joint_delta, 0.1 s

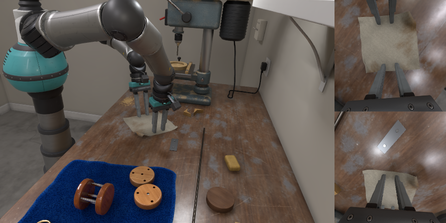R joints -51 117 16 113 101 -43 -54, 326 -299 14, 2 14 -99, -100 6 -1, 26. L joints 79 1 -101 89 -99 64 -4, 331 -162 15, -2 -26 -97, -100 6 0, 26. Torso joints 308. Camera -61 -915 466, 50 73 -46, 84 -55 4

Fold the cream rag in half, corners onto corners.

R491503502497499507501499 L495499497494500498495500
